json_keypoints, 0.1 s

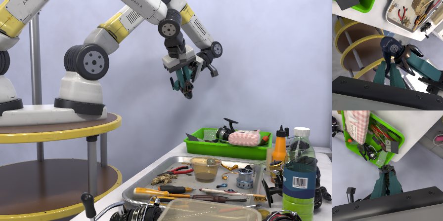R 115 524 281, -45 47 -76, -13 -88 -46, 11. L 59 518 271, 27 -77 -57, 73 -23 65, 13. Camera 1144 -26 314, -90 41 -12, 41 91 1
{"right": {"points": [168.8, 467.6, 372.3, 116.8, 537.4, 288.3, 112.8, 510.1, 273.8]}, "left": {"points": [26.8, 611.0, 339.9, 71.1, 514.4, 281.8, 46.9, 522.0, 260.2]}}

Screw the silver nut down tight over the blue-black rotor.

{"right": {"points": [168.4, 467.7, 372.5, 117.2, 544.1, 292.0, 111.3, 503.6, 270.5]}, "left": {"points": [27.0, 610.9, 340.0, 66.6, 515.9, 277.5, 52.1, 520.5, 264.5]}}
